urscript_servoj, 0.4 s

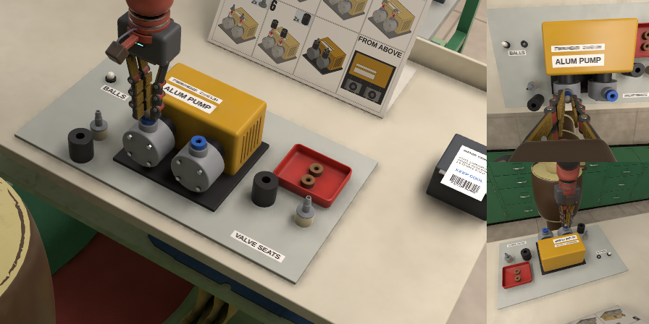R joints 7 4 40 105 -1 32 -9, 483 -53 951, -1 -1 -100, 5 -100 1, 13. Torso joints 270. Camera -322 -680 1880, 61 33 -72, 55 -83 9
servoj([0.1157, 0.0651, 0.6917, 1.8264, -0.0098, 0.5591, -0.1596])
rq_move(229)
set_torso([0.270])

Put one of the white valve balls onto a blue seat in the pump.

servoj([0.1149, 0.0663, 0.6917, 1.8254, -0.0111, 0.5603, -0.1577])
rq_move(202)
